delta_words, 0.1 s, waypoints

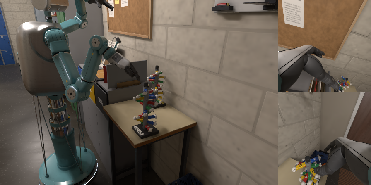R -24 256 823, 49 82 30, 51 0 -86, 44, tips 15 6 124, 15 86 126, 6 44 74. L -237 -72 1418, 65 55 -53, -61 -4 -79, 96, tips 15 12 123, 21 -106 124, 4 -106 125. Base. Camera 595, 0 38 92, 100 0 0

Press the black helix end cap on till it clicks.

done
